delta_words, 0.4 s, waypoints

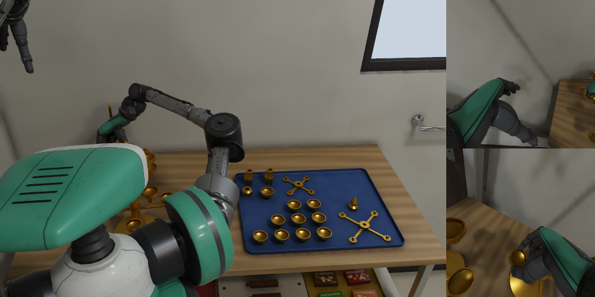R -338 803 1083, 1 98 -21, -100 1 -2, 23, tips 15 21 124, 15 71 125, 7 45 63, -10 42 56, -22 41 51. L -442 380 861, -9 99 8, 75 12 -65, 96, tips 15 12 123, 21 -106 124, 4 -106 125, -13 -107 122, -28 -104 102. Base. Camera 967, 1 58 81, 100 -1 0

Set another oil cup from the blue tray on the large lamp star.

R left 7 down 2 away 1 tipaway 0 close 15t502520495i502480495m500500500r500501499l501499501 L right 2 up 1 near 1 tipaway 0 B500500500
